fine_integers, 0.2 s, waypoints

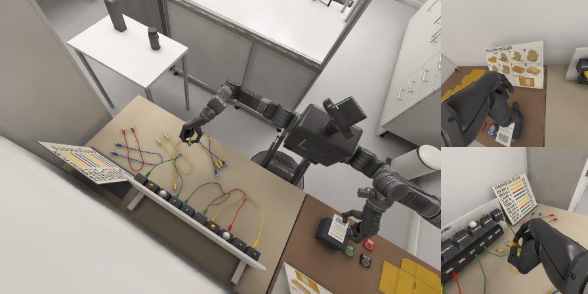R 476 -531 236, 64 32 -70, 45 -89 1, 2, tips 18 34 107, 19 57 109, 7 45 63, -10 43 56, -22 42 51. L 468 177 321, 16 -23 -96, -82 -57 0, 12, tips 17 -28 106, 17 -66 108, 7 -43 74, -10 -40 66, -22 -39 59. Base. Camera 812 -245 1105, -42 -16 -89, -53 85 9
47570,-53081,23634,-26705,-6419,-11327,167,1754,3417,10665,1889,5710,10895,677,4460,6251,-979,4292,5598,-2199,4219,5055,46759,17701,32100,26458,-13833,3808,1192,1710,-2784,10638,1732,-6609,10779,658,-4344,7372,-998,-4005,6584,-2170,-3933,5921,0,0,0

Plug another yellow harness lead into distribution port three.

46071,-54458,29624,-26718,-5181,-12410,0,1967,5408,9448,2244,3714,9483,677,4462,6243,-989,4313,5595,-2149,4174,5081,46751,17716,32097,26455,-13824,3811,1233,1712,-2777,10639,1704,-6593,10768,658,-4350,7388,-1000,-4006,6561,-2149,-3933,5923,-8,0,-1
